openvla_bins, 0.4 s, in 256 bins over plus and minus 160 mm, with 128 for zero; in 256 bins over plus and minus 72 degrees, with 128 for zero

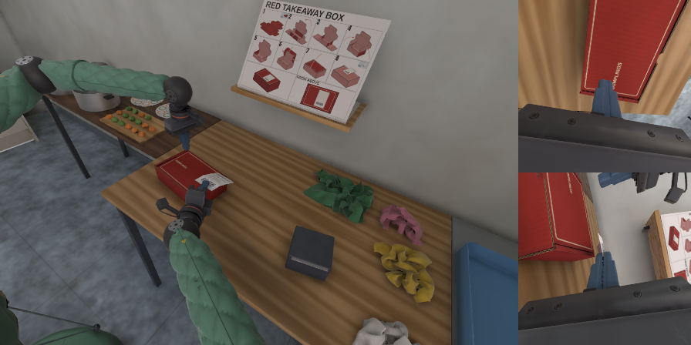R -172 41 755, 9 -56 82, 17 -81 -57, 0. L -270 -97 874, -8 75 66, -66 45 -60, 0. Base. Camera 1475, 8 -74 -66

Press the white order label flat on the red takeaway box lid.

67 92 161 127 134 133 0 128 128 128 128 128 128 1 128 128 128
